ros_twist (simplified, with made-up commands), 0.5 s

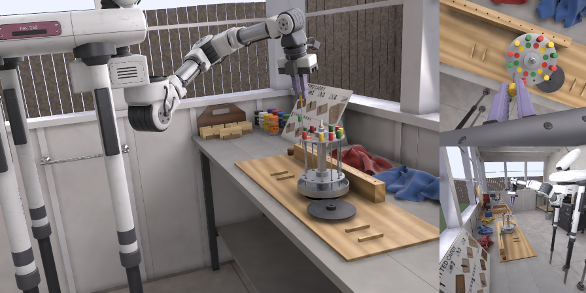R 701 -83 1177, 17 10 -98, 52 -85 0, 13. Base. Camera 111 -1238 1376, 25 93 -26, 96 -28 -8

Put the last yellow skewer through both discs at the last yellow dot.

twist: {linear: {x: 0.000, y: 0.000, z: -0.179}, angular: {x: 0.00, y: 0.00, z: 0.00}}
gripper: {position: 0.008}
cmd_vel: {linear: {x: 0.000, y: 0.000}, angular: {z: 0.000}}
